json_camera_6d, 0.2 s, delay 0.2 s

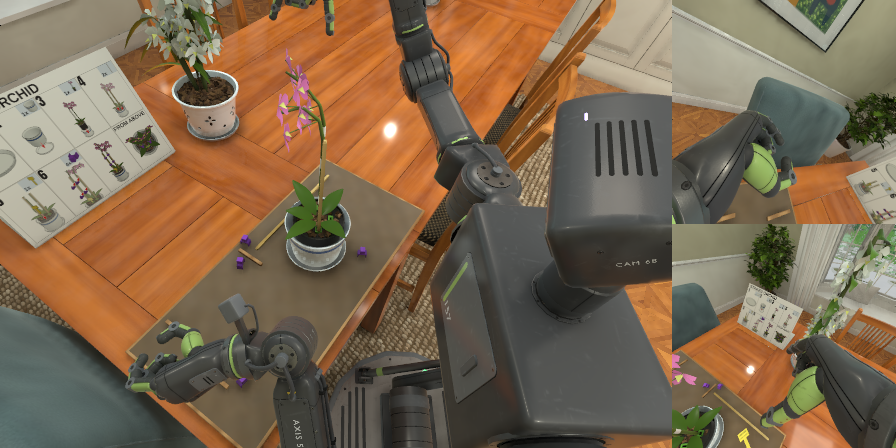R -66 -385 733, -22 85 48, -93 -32 15, 71, tips 15 -11 123, 15 105 124, 6 44 76, -10 40 66, -21 39 60. L -275 181 570, -78 -22 59, 56 -67 48, 10, tips 18 -30 106, 18 -65 108, 6 -43 74, -10 -40 66, -22 -38 59. Base. Camera 1573, 7 -60 -80
{"right": {"position": [-0.066, -0.385, 0.733], "rotation": [-0.280, 0.416, -0.865, -0.935, -0.323, 0.147], "gripper": 0.071, "thumb": [0.015, -0.011, 0.123], "index": [0.015, 0.105, 0.124], "middle": [0.006, 0.044, 0.076], "ring": [-0.010, 0.040, 0.066], "little": [-0.021, 0.039, 0.060]}, "left": {"position": [-0.275, 0.181, 0.570], "rotation": [-0.293, -0.705, -0.646, 0.558, -0.675, 0.483], "gripper": 0.010, "thumb": [0.018, -0.030, 0.106], "index": [0.018, -0.065, 0.108], "middle": [0.006, -0.043, 0.074], "ring": [-0.010, -0.040, 0.066], "little": [-0.022, -0.038, 0.059]}, "base": [0.000, 0.000, 0.000]}

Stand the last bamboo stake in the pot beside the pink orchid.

{"right": {"position": [-0.070, -0.380, 0.740], "rotation": [-0.246, 0.450, -0.859, -0.949, -0.292, 0.119], "gripper": 0.067, "thumb": [0.015, -0.008, 0.124], "index": [0.015, 0.097, 0.126], "middle": [0.006, 0.044, 0.075], "ring": [-0.010, 0.040, 0.066], "little": [-0.021, 0.039, 0.060]}, "left": {"position": [-0.270, 0.171, 0.571], "rotation": [-0.273, -0.703, -0.657, 0.602, -0.657, 0.453], "gripper": 0.009, "thumb": [0.018, -0.029, 0.107], "index": [0.018, -0.064, 0.108], "middle": [0.006, -0.043, 0.074], "ring": [-0.010, -0.040, 0.066], "little": [-0.021, -0.038, 0.059]}, "base": [0.000, 0.000, 0.000]}
